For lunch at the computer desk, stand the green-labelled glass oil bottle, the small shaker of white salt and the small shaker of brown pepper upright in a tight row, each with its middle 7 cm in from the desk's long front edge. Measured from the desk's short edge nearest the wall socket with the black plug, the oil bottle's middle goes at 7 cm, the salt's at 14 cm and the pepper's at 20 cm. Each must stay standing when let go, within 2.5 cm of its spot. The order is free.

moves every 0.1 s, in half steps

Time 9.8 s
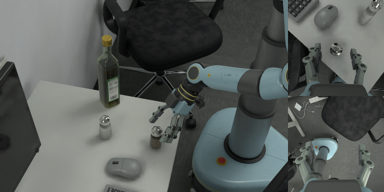C546 R531725676499600500540500591104e600696646 L516758474449582474455500589075e600674446

L461422516500492500500
L431444522500492500500
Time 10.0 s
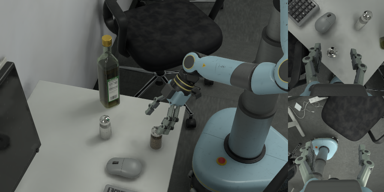C546 R531726676499600500540500591104e600696646 L511750475450582473452500588075e594669443

L412466530500494500500
L404488536500494500500
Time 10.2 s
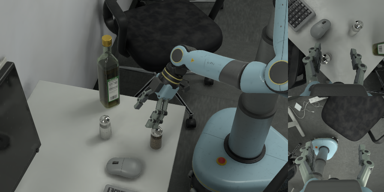C546 R531726676499600500540500591104e600696646 L501748478450582472450500587075e589674446

L407500542
L412510543
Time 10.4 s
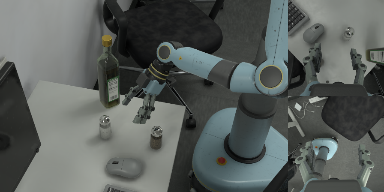C546 R531726676499600500540500591104e600696646 L492748482451582471449500586075e586684455

L419514540
L438516529
